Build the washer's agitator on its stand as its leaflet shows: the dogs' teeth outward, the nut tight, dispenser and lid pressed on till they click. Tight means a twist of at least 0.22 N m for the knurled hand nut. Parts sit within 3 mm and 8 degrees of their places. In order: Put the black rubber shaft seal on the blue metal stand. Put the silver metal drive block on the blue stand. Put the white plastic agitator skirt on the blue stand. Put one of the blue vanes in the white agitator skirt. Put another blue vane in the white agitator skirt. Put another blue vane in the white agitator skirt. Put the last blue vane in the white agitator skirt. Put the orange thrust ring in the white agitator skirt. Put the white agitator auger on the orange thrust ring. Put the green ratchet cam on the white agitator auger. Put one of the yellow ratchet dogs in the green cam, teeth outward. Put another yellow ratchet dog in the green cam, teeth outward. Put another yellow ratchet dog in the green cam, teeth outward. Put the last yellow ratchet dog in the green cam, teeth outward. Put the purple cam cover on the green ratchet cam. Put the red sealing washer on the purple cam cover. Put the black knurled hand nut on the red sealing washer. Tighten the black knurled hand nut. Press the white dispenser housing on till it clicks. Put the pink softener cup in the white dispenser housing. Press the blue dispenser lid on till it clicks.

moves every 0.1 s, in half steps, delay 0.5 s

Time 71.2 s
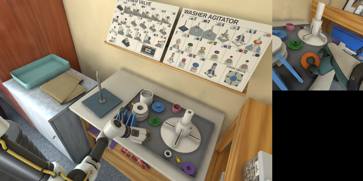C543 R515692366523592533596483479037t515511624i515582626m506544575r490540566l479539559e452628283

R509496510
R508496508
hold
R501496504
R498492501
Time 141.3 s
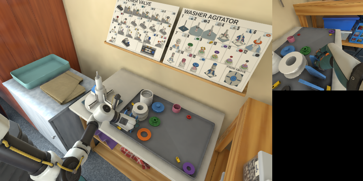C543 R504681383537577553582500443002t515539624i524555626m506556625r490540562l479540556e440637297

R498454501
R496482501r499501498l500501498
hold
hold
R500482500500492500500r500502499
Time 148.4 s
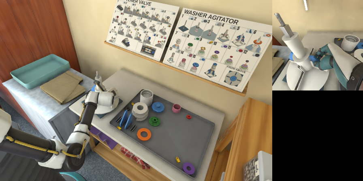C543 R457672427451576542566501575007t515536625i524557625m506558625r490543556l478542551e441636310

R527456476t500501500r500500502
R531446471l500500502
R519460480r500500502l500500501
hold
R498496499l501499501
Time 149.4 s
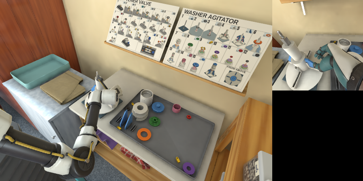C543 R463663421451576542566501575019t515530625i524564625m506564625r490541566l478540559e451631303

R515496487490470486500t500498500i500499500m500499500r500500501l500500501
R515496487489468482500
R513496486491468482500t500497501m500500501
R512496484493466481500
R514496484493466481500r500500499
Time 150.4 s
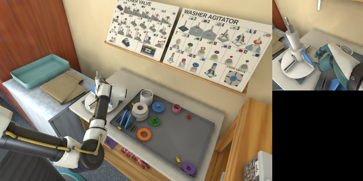C543 R469663416456588517537500593016t515531624i524562625m506562625r490540567l478539560e461623306

R512500482499468482500
R512500482501466481500
R512500482503466481500
R512500482505468480500
R512502482505468480500
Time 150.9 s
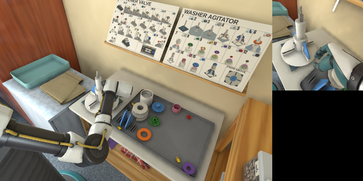C543 R473664411469595502507500600016t515531624i524562625m506563625r490540566l478539560e464619309

R511502480505468482500
R513502480506468484500
R513500480508468483500
R511502480510468483500
R511502480510466483500
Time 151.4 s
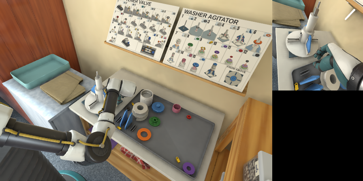C543 R478665407487599497477500597016t515531624i524562625m506563625r490540566l478539560e467617309

R513502480510468485500
R513504480513468486500
R513504480513468486500
R513504480513470486500
R512502482511472489500
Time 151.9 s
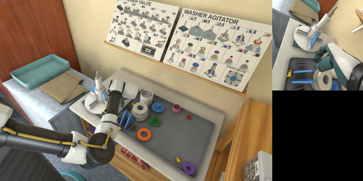C543 R482667402504600502449500586016t515531624i524562625m506563625r490540566l478539560e470613305

R508502485510478491500
R506500490507484494500
R503498495503490497500
hold
hold
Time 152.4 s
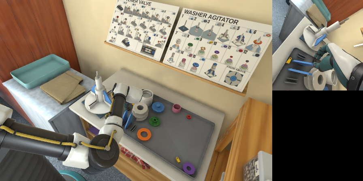C543 R487668397515597516426500567016t515531624i524562625m506563625r490540566l478539560e475607300

hold
R496518499501502502500
R496540499
R496548499
R496542501502500499500
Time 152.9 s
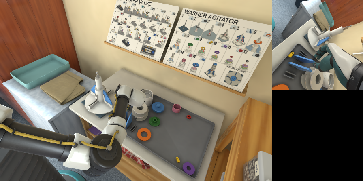C543 R489669395517596524418501557016t515531624i524562625m506563625r490540566l478539560e476605299

R498528501
R498512501
hold
hold
Rt500505500i500495500m500495500
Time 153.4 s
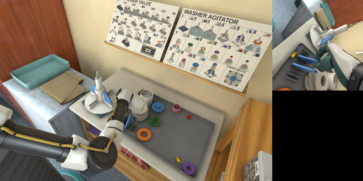C543 R488677395516596524418500558016t515531624i524562625m506563625r490540566l478539560e473610300

hold
Rt500505500i500495500m500495500
Rt500504500i500495500m500495500
Rt500504500i500495500m500495500
Rt500499500m500494500
Rt500507497i499497498m500498498l500500499
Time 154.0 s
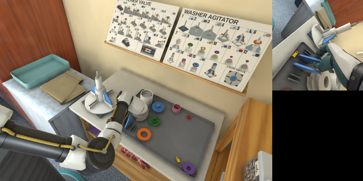C543 R488680395517596524418499558016t515531624i524562625m506562625r490540566l478539560e470613301

Rt501515494i498495497m500496496r500500497l501500497
Rt502522492i498494497m499494496
R498490499t502519493i498492497m499493496r500500497
R498482499t502517494m499492496r500500497l501500497
R498472501
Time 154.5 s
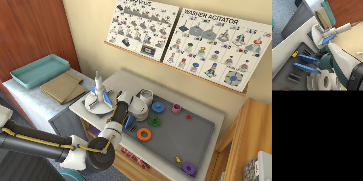C543 R488680395517596524418499558005t515535625i524555626m506555626r490540566l478539560e471613301

R498462501r500500497
R498444499r500500497l500500498
R498434499
R498452499r500501497l500501498
hold
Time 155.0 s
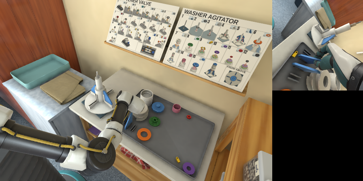C543 R488679395517596524418499558002t515538624i523555625m506555625r490540562l479539557e471612301

R498496501
Rr499501499l500501499
R494498500
R475500499
R452502501501502502500r500501499l500501499
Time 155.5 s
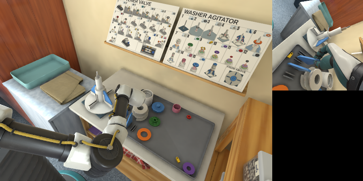C543 R488667395517595525418500558002t515538624i523555625m506555625r491540558l479539553e478602298

R429500507
R413494516501504502500
R408484526501504502500
R410478535501504502500
R416470542501502502500
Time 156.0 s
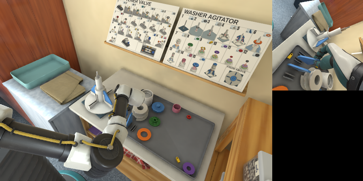C543 R486667395517596524418499558002t515538624i523555625m506555625r490541557l479541552e478602297

R420466547501502504500
R425462550501504504500
R428458553501504502500
R430452555501504502500
R434450556501504502500
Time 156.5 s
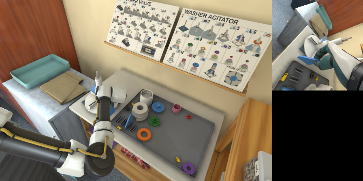C543 R465665400515596524420497560002t515538624i523555625m506555625r490542556l478542551e469615297

R442452552501502502500
R450458545501502502500
R469484529
R485510513
R494512502
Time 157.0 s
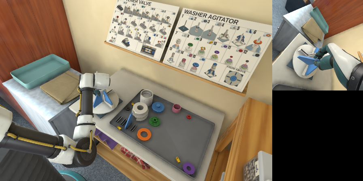C543 R445655414513596525422495563002t515538624i523555625m506555625r490542556l478542551e450630314

hold
hold
hold
R503506503501498502500
R510514507
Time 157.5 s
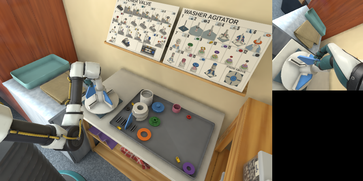C543 R435649424513596524423494564002t515538624i523555625m506555625r490542556l478542551e436634327

R508514506501498502500t501516494i498490496m500493497r500501500
R502508501
R499508498
R498508499
R496504499
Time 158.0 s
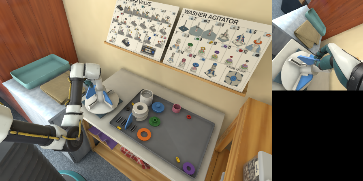C543 R435651424512596525423493564002t515538624i523555625m506555625r490542556l478542551e436634327

hold
hold
hold
R498518501504502499500
R499538502505504496500
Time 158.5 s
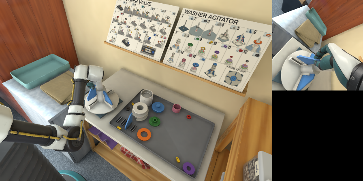C543 R436654425511596525423492563002t515538624i523555625m506555625r490543556l478542551e436634327

R499546502
R499542502
R500532500
R500522500
R500516500
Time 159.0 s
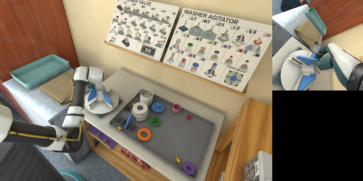C543 R436658426511596526423492564002t515538624i523555625m507556625r490543556l478542551e436634326

R500512500
R498512501
R498512501
hold
R500506500
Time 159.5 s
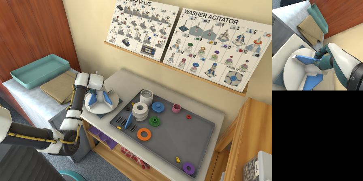C543 R436667426513596527424492564002t515538624i523555625m507556625r490543556l478542551e432636324

hold
hold
R500480500
R500454500
R499434502
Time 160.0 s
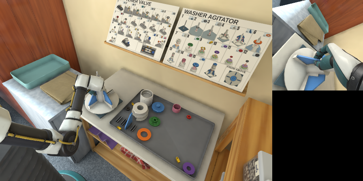C543 R436669426513595527424492564002t515538624i523555625m507555625r490543556l478542551e432637324

R498430501t501516494i499491497m499491496
R498428501
R500434500
R500458500
R498482499
hold
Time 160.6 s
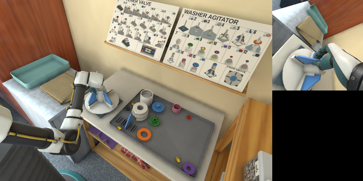C543 R436662426513596527424492564002t515538624i523555625m507556625r490543556l478542551e434636325

hold
R498504501504502501500
R498510501509504502500
R498512501
R498510499
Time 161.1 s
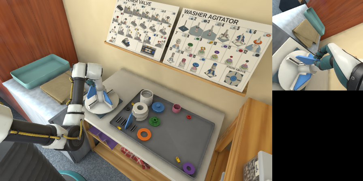C543 R437650426513596527424492564002t515538624i524555625m506555626r490543556l478542551e437634327

R498510501
R498510501
hold
hold
hold
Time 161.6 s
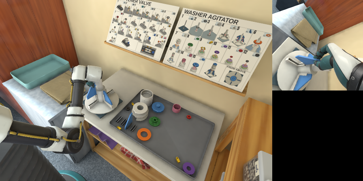C543 R436652426512595530425489565002t515538624i524555625m506556626r490543556l478542551e436635325

R501518502504500499500
R501540502504498499500
R501550502504498499500
R501544502
R501534504
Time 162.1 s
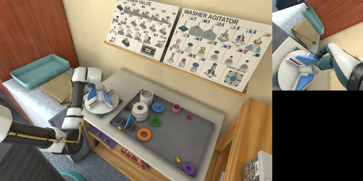C543 R436654426512595530425489565002t515538624i524555625m506556626r490543556l478542551e436635324

R501524504
R501516504
R501514504
R501514504
R501514504
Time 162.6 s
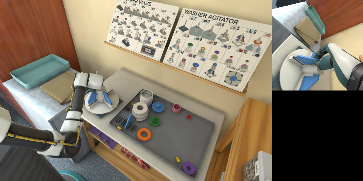C543 R436663426512594532424488564002t516538624i524555626m506555626r490543556l478542551e434636322

hold
hold
Rt500512496i498493497m499493496
R501504504t500504499i499498499m500498499
Rt500499500i500501500m500501500
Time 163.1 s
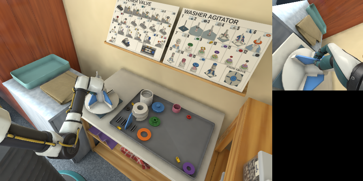C543 R436669426512594532424488564002t516538624i524555626m506555626r490543556l478542551e433637321

Rt500497500i500503500m500503500
Rt500495500i500505500m500505500
Rt500492500i500509500m500509500r500498503l500498504
R498500501498500501500t499493500i500507500m500506500r500498506
Rt499497500i500504500r500499505l500498508
R498494501r500499503l500499507
R497482497i500499500r500500502l500499507
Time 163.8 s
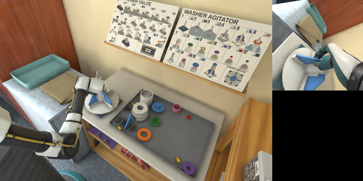C543 R437670426512594533424488564006t516536624i524557626m506557626r490543556l478542551e433637321

R495468491r500500502l500500506
R491446482r500500502
R489434476r500500502l501500500
R491452484r500500502l500501498
R496482493r500500502l500501497
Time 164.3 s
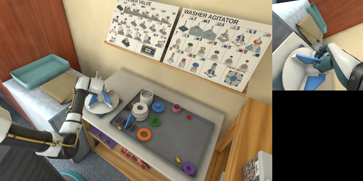C543 R437670427512594533424488564020t515529624i524564625m506564626r490541562l479539558e432637321

Rl500500498
hold
R498498499500502500500t500499500i500502500m500501500
R498496492498508501500
R500496485498516501500
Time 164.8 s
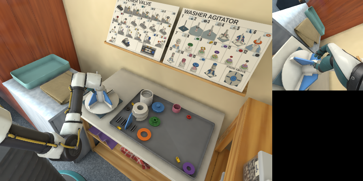C543 R435658423512594532424488564019t515530624i524563625m506564626r490541565l479539562e435637319

R504498476496526501500t500499500
R507496471495534504500
R508496469495538504500
R508498469495538504500
R508498471497536503500
